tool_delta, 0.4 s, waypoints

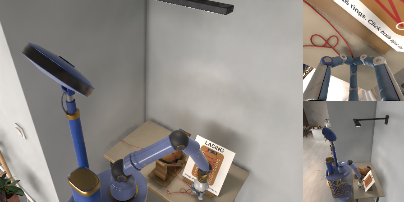R 322 1342 916, 0 100 -1, 84 0 -55, 0, tips 0 -7 134, 6 4 134, -6 4 134. Base. Camera 2174, 1 57 82, 100 -2 0

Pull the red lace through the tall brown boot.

R500500487501500500500t500506496i494496495m507496495 B500500500
